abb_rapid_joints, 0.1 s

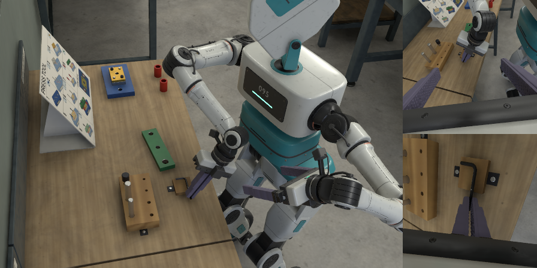R joints 106 -6 -110 101 -103 84 -142, 434 40 30, 47 -17 -87, -81 30 -50, 5. L joints 33 78 1 105 -42 93 -53, 362 278 280, 9 -82 -57, -100 -5 -7, 128. Torso joints 320. Base. Camera 1033 856 1220, -45 -59 -68, -83 56 6
T_ROB_R: MoveAbsJ [105.7,-5.8,-110.1,100.6,-102.7,83.5,-142.0], vmax, fine, tool0;
T_ROB_R: g_MoveTo 4.9;
T_ROB_L: MoveAbsJ [33.3,78.5,0.6,105.0,-42.4,93.4,-53.3], vmax, fine, tool0;
T_ROB_L: g_MoveTo 128.0;
Set_torso [319.9];
Set_base [0.0,0.0,0.0];

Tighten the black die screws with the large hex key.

T_ROB_R: MoveAbsJ [107.4,-4.4,-108.4,101.5,-100.6,84.9,-142.4], vmax, fine, tool0;
T_ROB_R: g_MoveTo 0.0;
Set_base [-0.2,-0.1,0.0];
